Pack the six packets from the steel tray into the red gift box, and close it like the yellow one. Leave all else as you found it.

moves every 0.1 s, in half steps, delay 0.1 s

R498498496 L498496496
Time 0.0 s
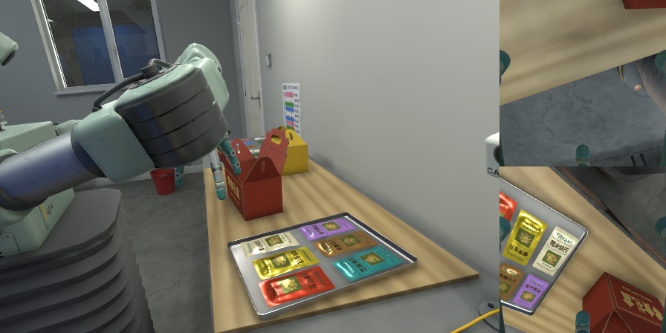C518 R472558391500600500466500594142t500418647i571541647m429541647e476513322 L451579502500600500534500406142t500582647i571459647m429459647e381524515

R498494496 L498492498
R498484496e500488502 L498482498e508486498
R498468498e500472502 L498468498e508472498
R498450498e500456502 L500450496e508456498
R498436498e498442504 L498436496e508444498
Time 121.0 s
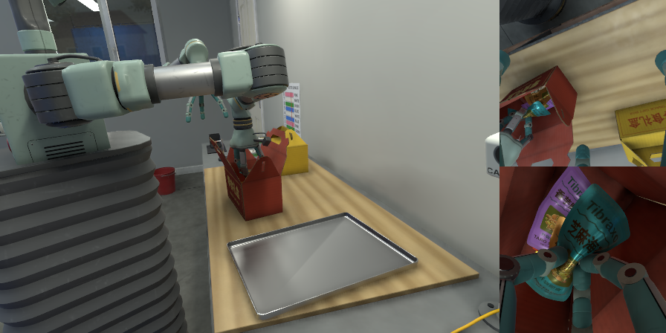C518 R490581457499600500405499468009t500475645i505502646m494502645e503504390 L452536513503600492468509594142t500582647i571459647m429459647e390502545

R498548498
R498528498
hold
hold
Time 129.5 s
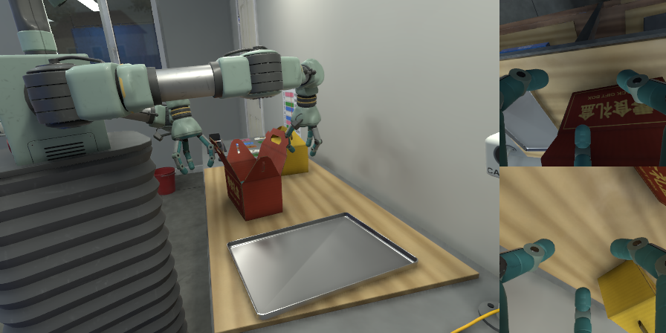C518 R539564469498598521451481585062t500461647i534519646m466520646e502503397 L450566448515597483453522586075t500545646i539477646m460477646e418536517

hold
hold
hold
R490498497500502500500t500496500i504503500m496502500 L506498504
R482496493t500493500i506504500m494503500 L515496509
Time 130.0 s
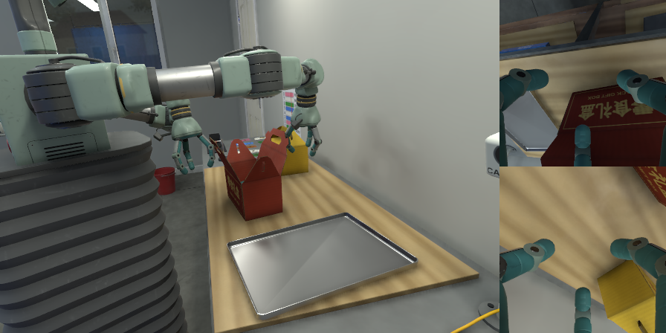C518 R539564469498598521451481585063t500461647i534519646m466520646e502503397 L450566448515597483453522586075t500545646i539477646m460477646e418536517

R471496490500502502500 L525494513
R463494486498500504500 L533492514
R455494482498500506500 L539492514e502476508
R447494483498498506500 L545492516
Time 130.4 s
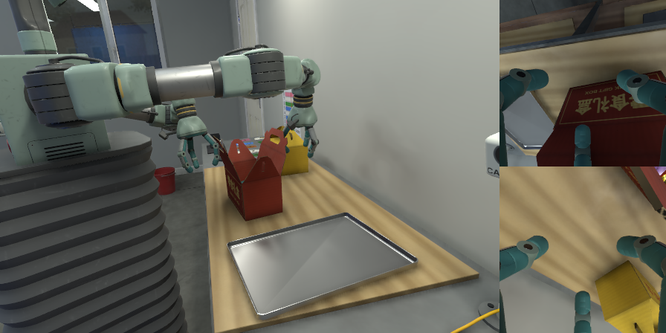C518 R535564468497598521452480586075t500454647i539523646m461523646e503503393 L455565450515597483453522586075t500545646i539477646m461477646e418535517

R441494481498498508500 L549494517502500498500
R435498480496498508500 L553496519
R433502478497496510500 L555500519500498498500
R433506480497494510500 L553502517500496498500
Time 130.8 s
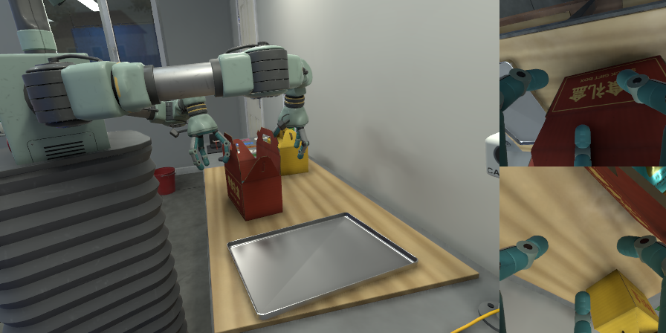C518 R526564465493598520452479585076t500454646i539523646m460523646e504502388 L463565452515597483453522586075t500545646i539477646m461477646e419532518

R441510483497494510500i501500500 L547506515500494498500
R449514487497494510500 L539510512500494498500
R459518490496494508500 L531514510500494500500m498499500
R466522492496492508500 L527520509500494500500
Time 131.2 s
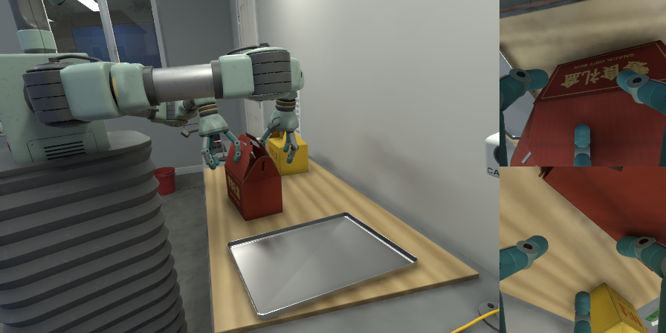C518 R518566462487598518451478584075t500454647i538523646m460523646e504504384 L471566454516597484451522584074t500545646i539477646m462477646e421531517

R470524494i503500500 L522522507500494500500m496499501
R472528494500494502500 L520528507500494500500e500510496
R476532495500494500500i506501501 L518532505498494500500m493499501e500510496
R480536495500494498500i508501501 L514534505498494502500e498510498
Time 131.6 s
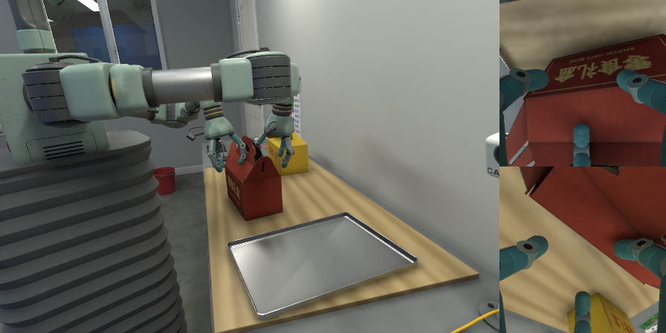C518 R513569461483597517449477583073t500454647i535522645m460523646e505506383 L475569455517597484449523583073t500545646i539477646m464478646e421532515

R484538497i509501502 L512536505m492498501
R486538497i510501502 L508536506m492498502
R490532497i510501502 L504532504m491498502
R492526498 L502524502m491498502
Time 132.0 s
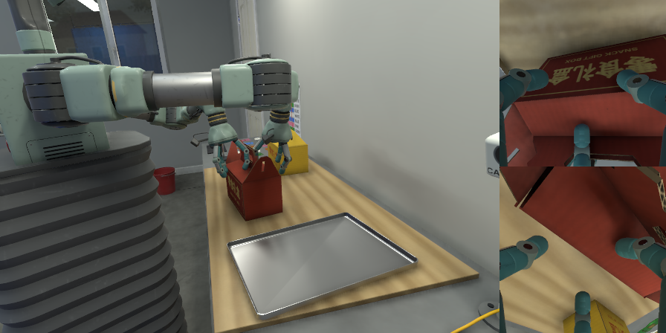C518 R511574460483597516447477582074t500454647i537523646m460523646e505509383 L477574456517597483447523582075t500545646i539477646m462477646e420534515

R494518498i510501501
Ri509501501 L498508502
Lm494499500
hold
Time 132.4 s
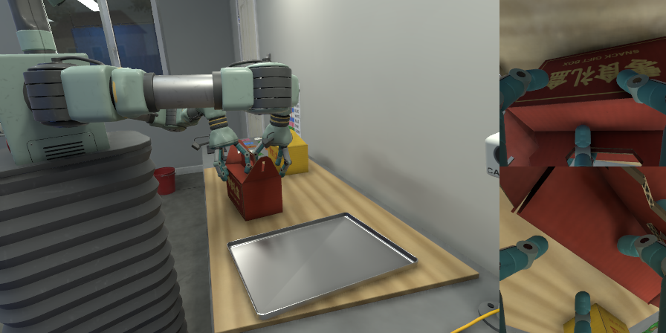C518 R511576460483597516447477582076t500454647i540523647m460523646e504510383 L477577456517597484447523582076t500545646i539477646m459477648e420536515

hold
Lm495499499
hold
R494502500t500504500i500499500m504498500 L498498502t500496500i497502500m501502499
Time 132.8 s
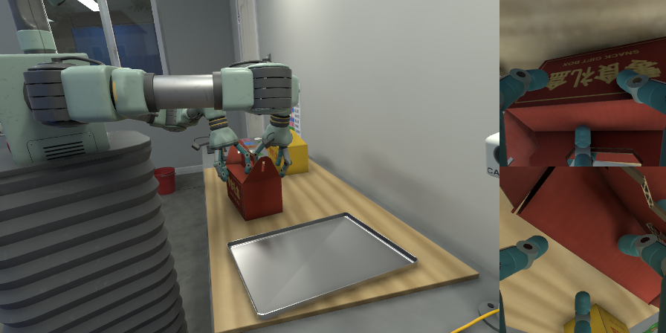C518 R511576460483597516447477582077t500454647i541523647m460523646e504510383 L477577456517597484447523582076t500545646i539477646m459476647e420536515

R498494500t500511500i491494500m509495500 L494490500500500502500t500488500i490506500m510506499
R504482502500502498500t500507499i491495498m508495499 L490480499500502502500i490506500m510506499
R514468505t500516496i479487494m520488494 L480466495t500488500i490506500m510506500
R522456505502504498500t500524492i467481486m530483487 L472456496500504500500t500489500i490506500m511506500
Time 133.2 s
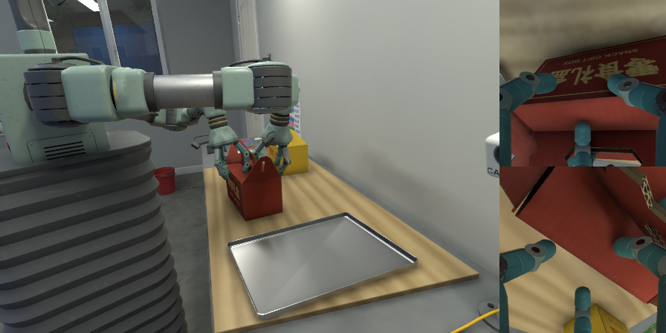C518 R512575460482597516448477582060t500463646i535520646m468518646e504510383 L477575456517597484448523582058t500535646i531482647m465480647e420535515

R523448489504508498500t500525491i469482485m529483485 L466450502498506500500t500489500i490506500m511506500
R520446469506512500500t500490504i511506505m487507505 L465448514496506498500t500489500i490506500m511506500
R517450443510518501500t500481507m477513511 L462446534492508498500t500496500i495502500m511506500
R512456425512522503500 L461450552490508497500t500496500i495503500m505503500
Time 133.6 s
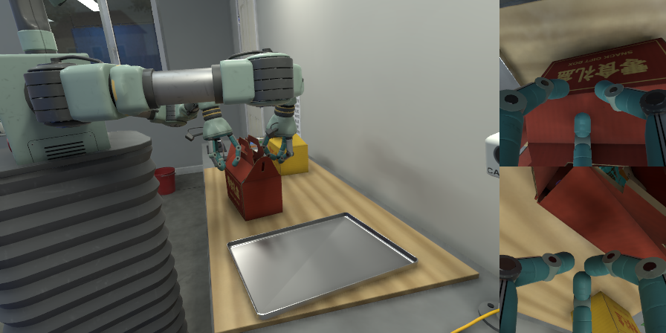C518 R516568458484597519451476584024t500476644i516509641m484508641e505506381 L472568457517597482450524583030t500521646i520489647m478487647e419531518

R509462413514524503500 L459452564488510497500m505503500
R505464410516524503500t500499500i503502501 L460454570486510495500t500490496i488507494m511507494
R497466410516522503500t500501499 L460454574484510495500t500499500i499501500m502502500
R485470415514520503500t500499500 L462456576484510495500i501499501
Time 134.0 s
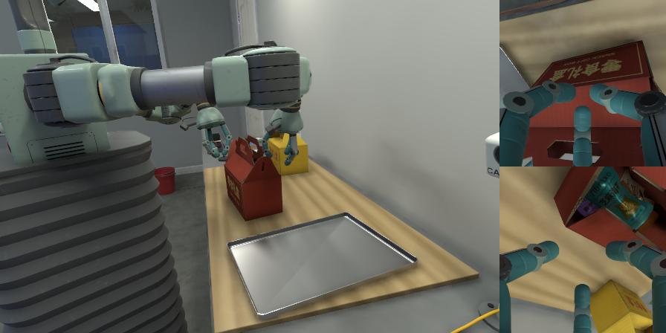C518 R518562445485595529463468587053t500465647i530517647m470517647e505506363 L466561467518595474455531584012t500514645i512493644m488493644e411529527

R464478432510514501500t500499500 L468456576484510495500
R443488451 L478458577484510495500
R428496470e490498459 L494462578484510495500
R427502480 L510466578484510495500
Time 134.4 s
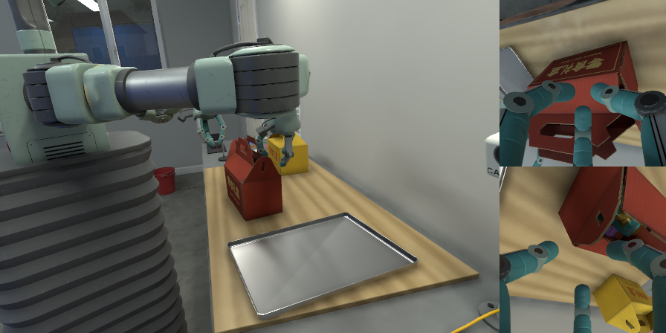C518 R512559434487593535470463588054t500465646i530517647m470517647e502506347 L462554478519592465460540583019t500518646i515491646m485492647e400528536

R438512495 L526472573484510495500
R452524507 L538476568486510495500
R469532516 L545482562486510495500
R479536519 L551484559486510495500
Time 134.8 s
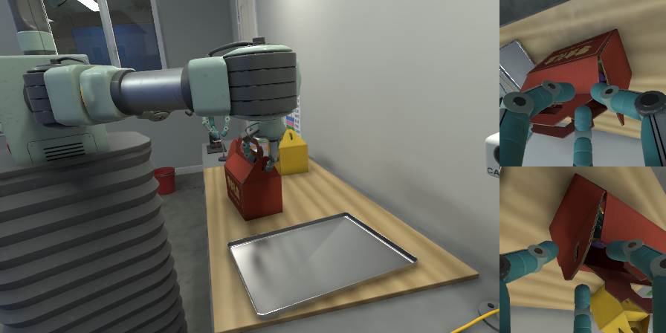C518 R503561434487593535470463588054t500465646i530517647m470517647e501507343 L467550490519588456466548581019t500518646i515491646m485492647e395526539

R489536517 L553484557488508495500
R493534510 L553486555488508495500
R494534504 L543488546490506495500
R494534502 L532490534492504496500
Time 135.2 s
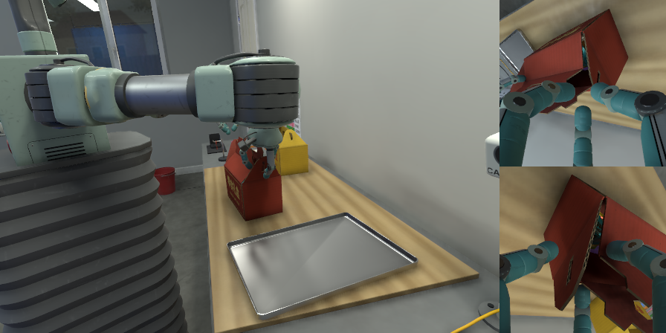C518 R502568436487593535470463588054t500465646i530517647m470517647e501510345 L476548499518584448472555579019t500518646i515491646m485492647e398523539

R496536500 L517492521
R496536502 L509494510498502498500
R496536500
R496534500
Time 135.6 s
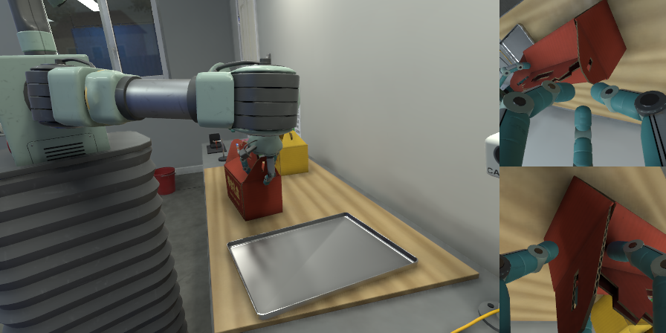C518 R501573437487593536470462588054t500465646i530518647m470518646e501513346 L479547502518582446474557578019t500518646i515491646m485491647e401520537

R496526500
Ri502499500
hold
Ri503499500m497500501
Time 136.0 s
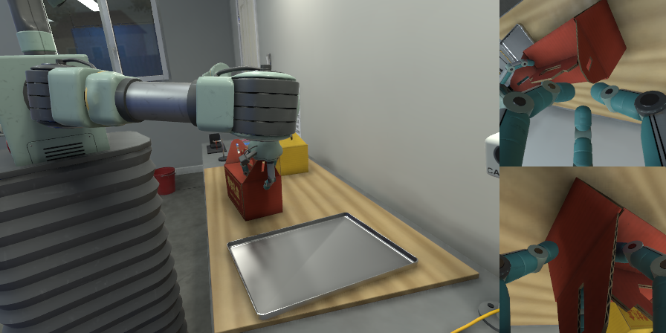C518 R501576437487592536470462587053t500465646i529518646m472518646e501515346 L479547502518582445474558578019t500518646i515491646m485491647e401520537

Ri503499501
Rm496500501
R496504500498500502500i504499501 L496504498
R496504500496500504500m495499501 L498518498
R496502500496500506500 L498540496
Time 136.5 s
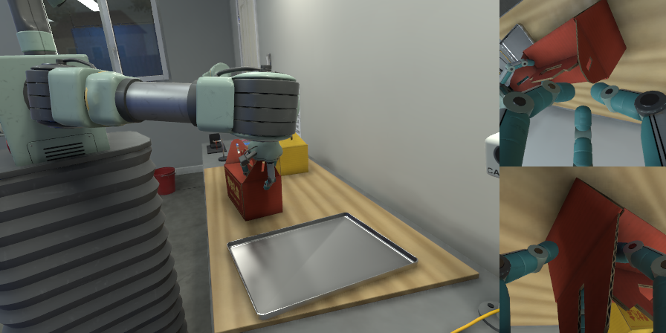C518 R501576437487592536470462587053t500465646i529518646m471518646e501515346 L479547502518582446474557578019t500518646i515491646m485491647e401520537

R498500500496500506500i504499501 L498564494
L499576488
Ri504499502m495500502 L501576480502500502500
R498502498498500502500m494500502 L506556470506500502500
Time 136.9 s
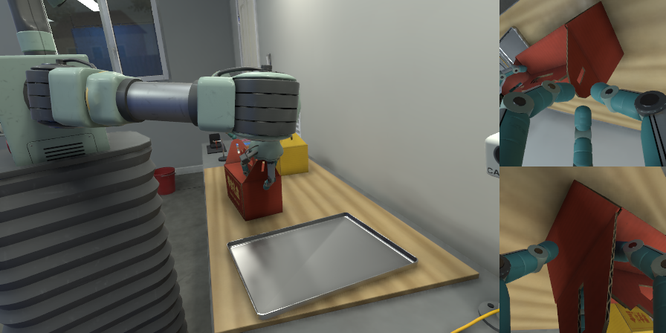C518 R501576437484592535471462588053t500465646i530517646m471517646e501515347 L479555502518582446474557578019t500518646i515491646m485491647e400526537

L510528459510500503500
Ri504500501 L513508453512500503500
L515498451514500503500
Rm494500501 L514498455514500505500
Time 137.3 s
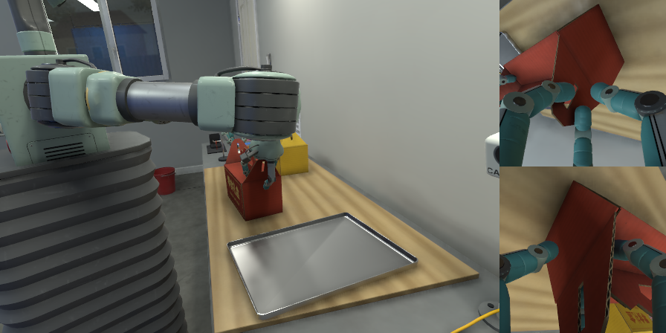C518 R501575437483592535471462588054t500465646i531517647m471517647e501515347 L481562496517584449473554580019t500518646i515491646m485492647e403529534

L512500455514500505500
Ri502499500m493500501 L510504461514500505500
L508506466512500503500
L507508474510500501500m500499500
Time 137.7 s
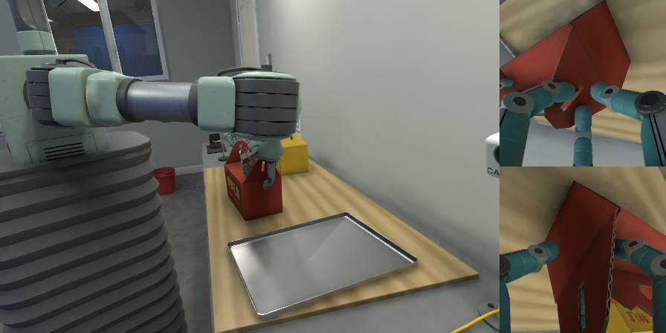C518 R501575437483592535471462588055t500465646i532518647m470518646e501515347 L483563489515589456472546584019t500518646i515491646m485492647e408527531

L505510476508500502500
Ri501499499 L505510478506500502500
L505510480506500502500
L503508484506500502500
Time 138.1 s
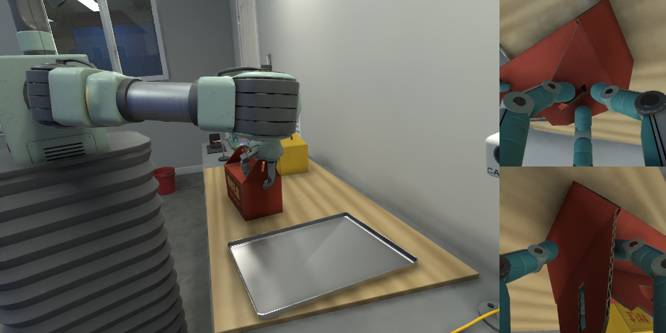C518 R501575437483592535472462588056t500465646i532518647m469518647e501515347 L485565485514591461471542586019t500518646i515491646m485492647e411527528

Ri500499500
R498502500 Lm499497500
Rm495500502
Ri500499501 Li501497501
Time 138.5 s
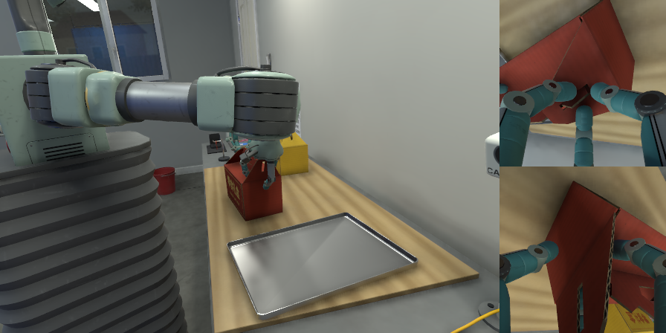C518 R501575437483592535471462588056t500465646i532517646m468517646e501515347 L485565484513592463471539587019t500518646i515493646m485493646e412526527

Lm499496501
Rm496500501
R498502500i499500500m496501501 Li501496502m499495502
R496494502502500498500
R494484506504500498500 Li502496502
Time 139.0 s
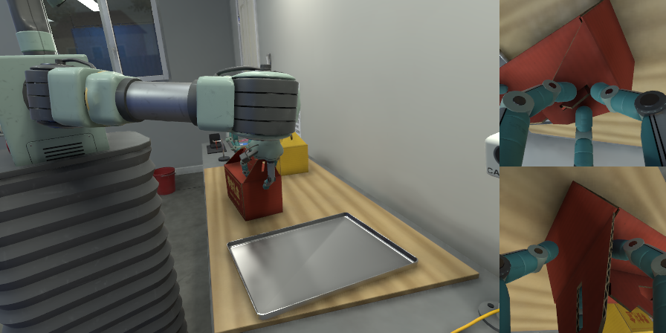C518 R501575437483592535471462588055t500465646i531517647m469517647e501515347 L485565484513592463471539587019t500518646i515493646m485493645e412526527

R494470508510500495500m497501501 Li502496502m499495502
R494456506514502497500m500501500 Li502496502m499495502
R498442494518502499500m503500499
R501432482520500503500m504500499 Lm498496502
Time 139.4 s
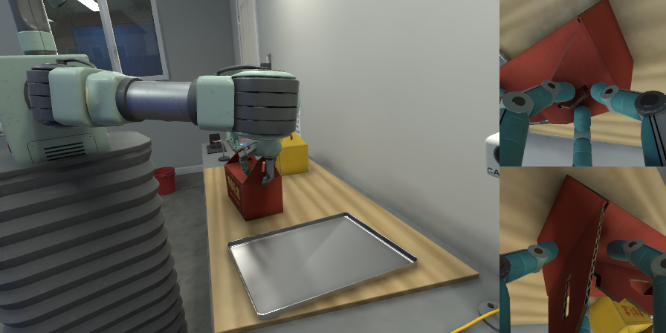C518 R501572438485591538471459586057t500465646i531517647m466518648e501514345 L485565484513592463471539587020t500518646i515491646m485491646e412526527

R505426474522500505500
R506426472522500507500
R501430488522500507500 Lm497498501
R494438508520500507500
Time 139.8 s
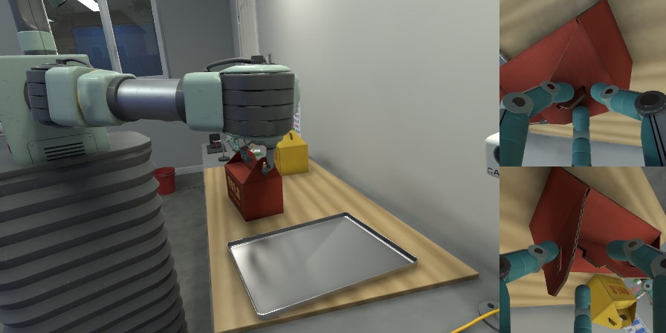C518 R501561435484586549472449581055t500465646i531517647m469518647e498512337 L485565484513592463471539587020t500518646i515490647m485489647e412526527

R486452533516500505500e505494510
R481464547512500505500e512496529 Li503499501m497499501e506508492
R479478553510500503500e514500535
R479490553510500503500
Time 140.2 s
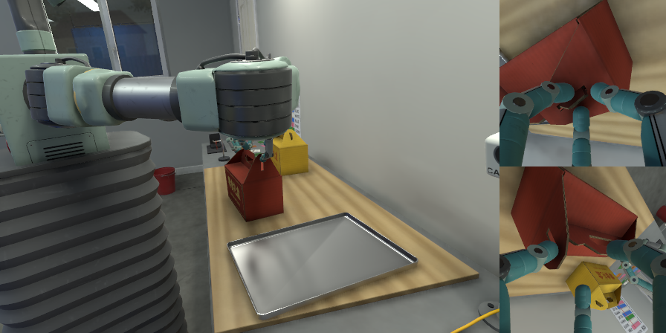C518 R500553438481580557474440576055t500464646i531517647m469518647e498511336 L485565483513592463471539587020t500518646i515490647m485490647e412526527

R481498547t500501500 Lm497500502
R482506541506500502500 Li503500501
R484508535
R486510531
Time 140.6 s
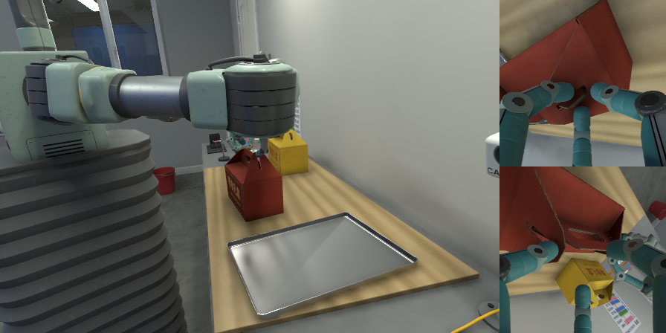C518 R498552446480577560475436573055t500464646i531517647m469518647e500512341 L486566483513592463471539587021t500518646i516490647m485490647e412527527

R487510527
R487512527
R489510525 Li501499501m497499501
R489508521
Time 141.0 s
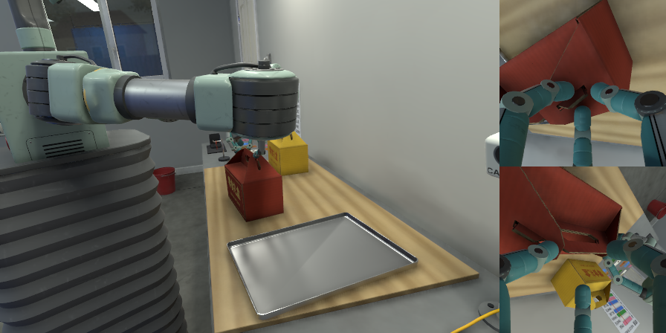C518 R496554451479577561475436573055t500465647i531517647m469518647e501514345 L486566483513592463471539587021t500518646i516491647m484491647e412527527

R493506514
R493504512 Li501499501
R494502508t500502501 L496498504m498498501
R496496502 L495492510
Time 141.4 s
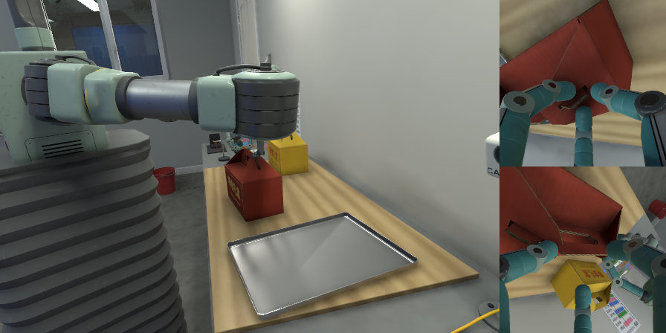C518 R496555452480577560475436573055t500464646i531517647m469518647e501514347 L485565483513592463471539587020t500518646i516492647m484492647e412527527

R500486492t500503501 L491482519i501497501m498497501
R503476482 L489474525m499497501
R503472476t500501500 L487472525i500500499m501500499
R501476478t500499500 L489476517m502501499
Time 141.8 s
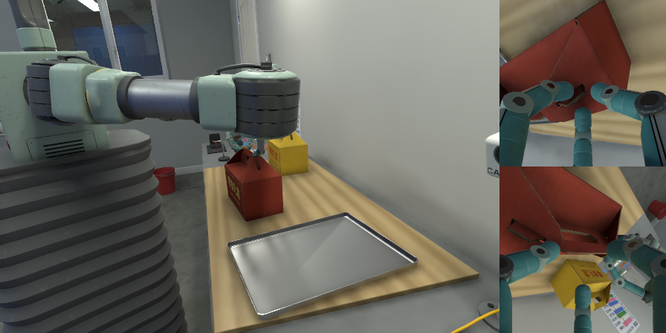C518 R496553452480577561475436573054t500466647i531517647m469518647e501513346 L485564486513592463471539587022t500518646i516490648m482490648e411526528

R499484486 L490482509i499501499
hold
Rt500499499 L496494504
hold
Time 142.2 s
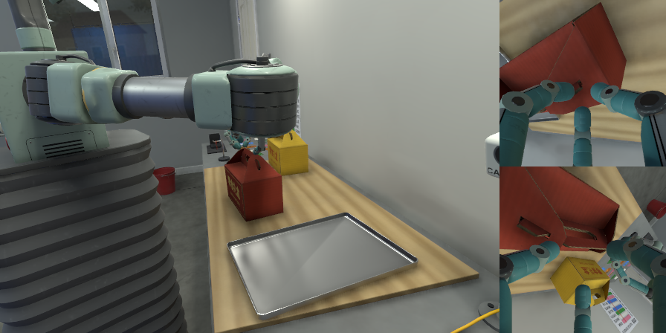C518 R496551449480577561475436572054t500465647i531517647m469518647e500512344 L484561488513592463471539587021t500518646i516491646m484491647e410524529

hold
R496496500
hold
hold
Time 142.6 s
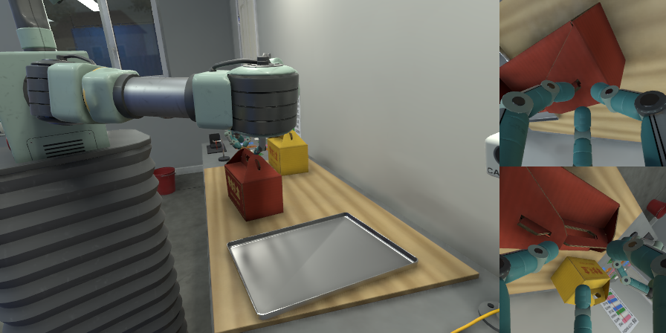C518 R497551449479577561475436572055t500465646i531517647m469518647e500512344 L484561488513592463471539587020t500518646i516491646m484491647e410523529

R496496500 L494496498
R496496502
hold
hold
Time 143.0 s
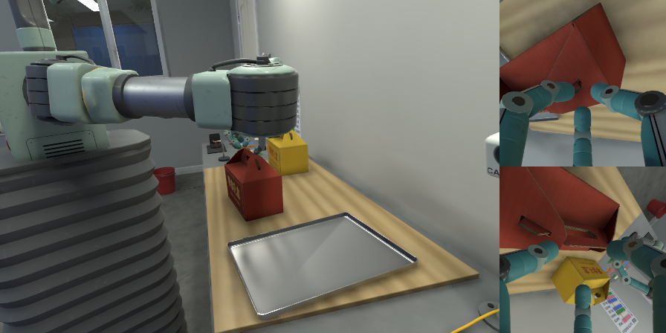C518 R497550449480577561475436572055t500465646i531517647m469518647e500512344 L484561488513592463471539587020t500518646i516491646m484491647e410523529

hold
hold
hold
hold
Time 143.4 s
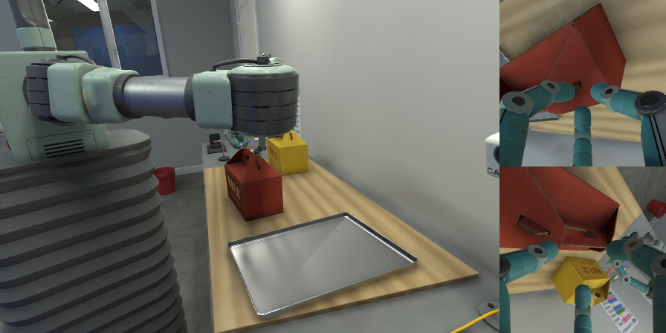C518 R497550449480577561475436572055t500465646i531517647m469518647e500512344 L484561488513592463471539587020t500518646i516491646m484491647e410523529

hold
hold
hold
hold
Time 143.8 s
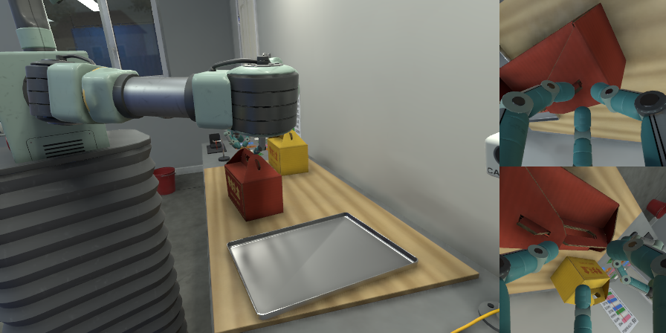C518 R497550449480577561475436572055t500465646i531517647m469518647e500512344 L484561488513592463471539587020t500518646i516491646m484491647e410523529

hold
hold
hold
R498494492498500500500t500496500i504503500m496502500 L492488506t500505500i504498500m496498500
R499490480494500498500t500487500i511507500m489506500 L485478517t500513500i511494500m489494500
